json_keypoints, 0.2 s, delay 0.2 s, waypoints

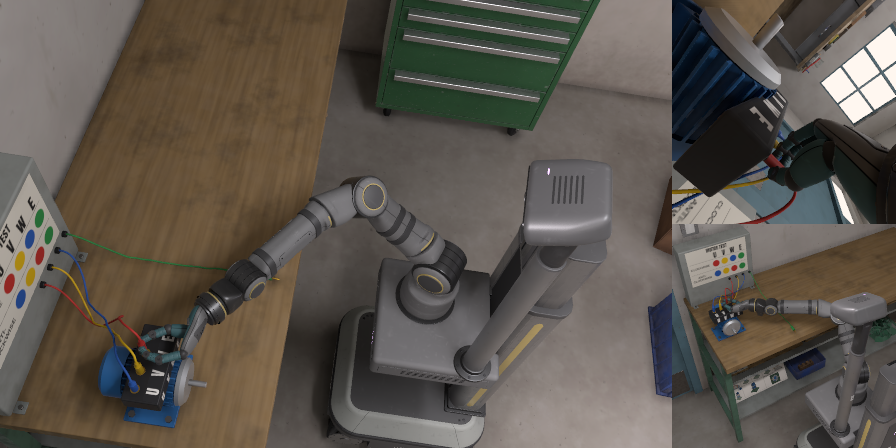R 615 349 179, 96 29 3, -29 96 2, 8, tips 12 28 104, 20 48 105, 5 49 105. Base. Camera 318 751 1285, -1 -55 -84, -99 -12 9
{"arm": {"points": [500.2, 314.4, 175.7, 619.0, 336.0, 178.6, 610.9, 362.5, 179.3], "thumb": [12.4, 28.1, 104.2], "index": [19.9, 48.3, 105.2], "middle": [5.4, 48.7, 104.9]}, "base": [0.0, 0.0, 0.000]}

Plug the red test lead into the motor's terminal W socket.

{"arm": {"points": [500.2, 314.4, 167.7, 618.0, 339.5, 170.4, 612.2, 358.6, 170.7], "thumb": [13.6, 43.6, 99.1], "index": [18.3, 41.4, 102.5], "middle": [4.5, 41.8, 102.0]}, "base": [-0.1, 0.0, 0.000]}
